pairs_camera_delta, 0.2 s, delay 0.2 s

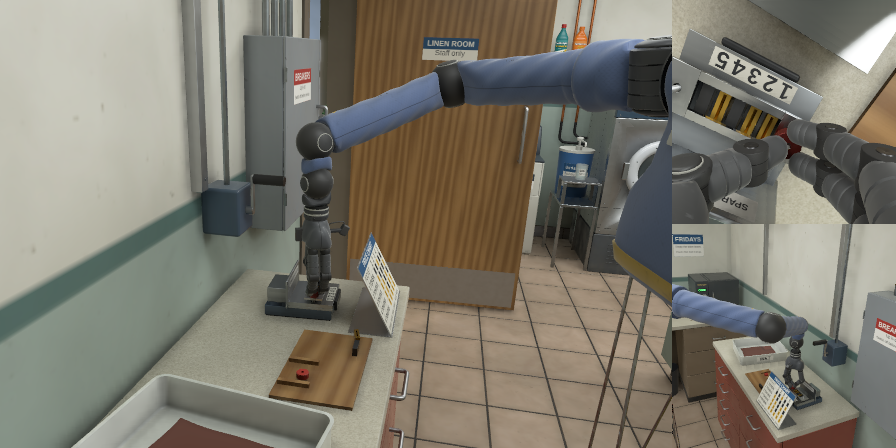R -54 153 1364, -4 95 30, 27 30 -91, 0, tips 0 -9 172, 15 12 177, -15 15 177. Camera 650, 3 -95 -30

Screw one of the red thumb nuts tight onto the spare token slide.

position x=+0 y=+4 z=+1 rotation rx=-1.2 ry=+19.4 rz=+6.1 thumb thumb_x=+0 thumb_y=+28 thumb_z=-17 index index_x=+0 index_y=-24 index_z=-14 middle middle_x=+0 middle_y=-28 middle_z=-15
